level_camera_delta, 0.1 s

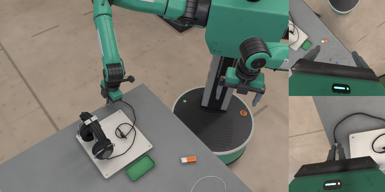R -166 1077 816, -18 98 -2, 57 8 -82, 11. L 308 768 601, 0 100 0, 97 0 -26, 110. Camera 1112, 0 78 62, 100 0 0

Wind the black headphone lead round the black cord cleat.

R468499477495450505489 L500500500500500500500
